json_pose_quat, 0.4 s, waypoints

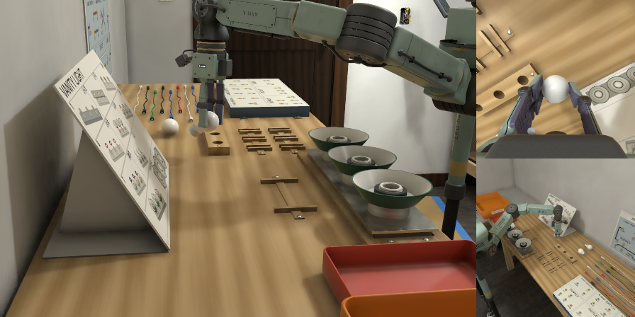R 785 -151 953, 5 6 -100, 61 79 8, 45. Base. Camera 1029 1040 1253, -24 -92 -31, -97 25 1
{"arm": {"position": [0.785, -0.151, 0.953], "rotation": [0.016, 0.321, 0.946, 0.038], "gripper": 0.045}, "base": [0.000, 0.000, 0.000]}

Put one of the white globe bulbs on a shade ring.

{"arm": {"position": [0.692, -0.098, 0.990], "rotation": [-0.167, 0.075, 0.981, 0.063], "gripper": 0.043}}
